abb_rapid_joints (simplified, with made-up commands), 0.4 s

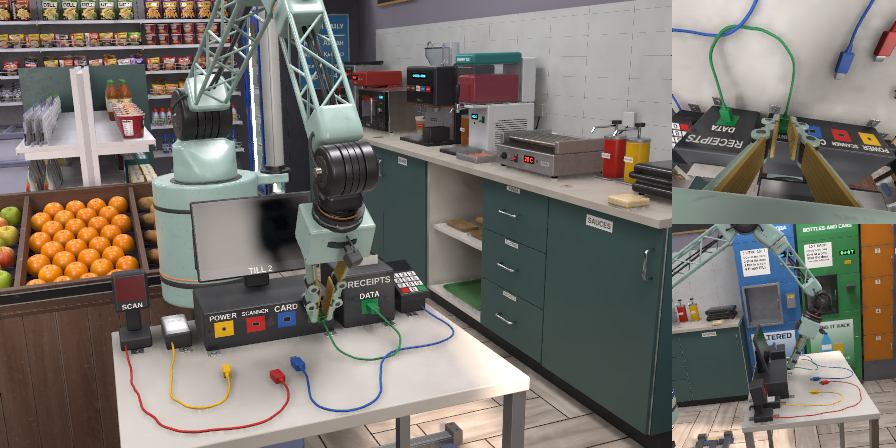R joints -7 55 92 4 61 4, 717 104 66, -48 0 -88, 1 -100 0, 17. Torso joints 251. Base. Camera 1911 -268 543, -92 31 -24, 33 94 -3
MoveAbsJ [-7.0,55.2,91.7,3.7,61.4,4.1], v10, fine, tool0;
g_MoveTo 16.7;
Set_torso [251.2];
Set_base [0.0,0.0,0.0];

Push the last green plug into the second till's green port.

MoveAbsJ [-7.0,56.0,90.2,3.7,63.5,4.1], v20, fine, tool0;
g_MoveTo 0.0;
Set_base [0.1,-0.1,0.0];
